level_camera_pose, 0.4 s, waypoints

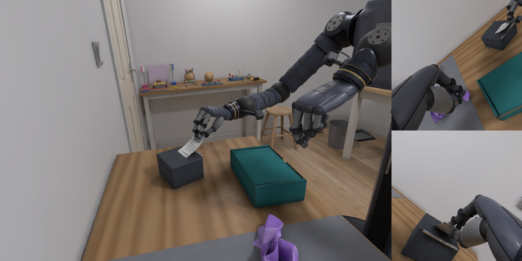R -9 287 689, -64 67 -38, -58 -74 -34, 0, tips 15 37 123, 24 48 125, 5 48 124, -10 40 59, -21 40 54. L 224 219 458, -11 99 -2, 98 11 15, 0, tips 16 -45 122, 25 -51 126, 5 -50 125, -10 -41 60, -22 -41 54. Base. Camera 413, -3 37 93, 100 7 0
R498572422436567462442426466000t500500500i500500500m500500500r500500500l500500500 L556555365489599498598511515000t500500500i500500500m500500500r500500500l500500500 B500500500

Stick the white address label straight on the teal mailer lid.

R505564418437567462442426466000t501510497i497494497m500494496r499502497l500501497 L556555364489599498598511515001t499500501i499502499
